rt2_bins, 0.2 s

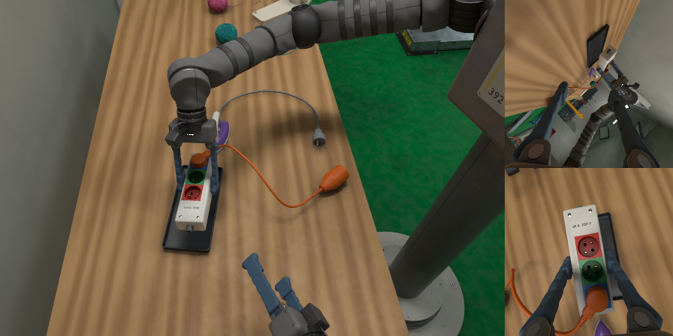R 693 -242 95, 17 40 -90, 87 -48 -6, 63. L 642 53 163, -3 -91 -41, 51 -36 78, 85. Camera 764 289 845, -22 -56 -80, -92 39 -1

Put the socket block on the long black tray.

0 133 120 124 126 127 129 145 128 128 128 128 128 128 81
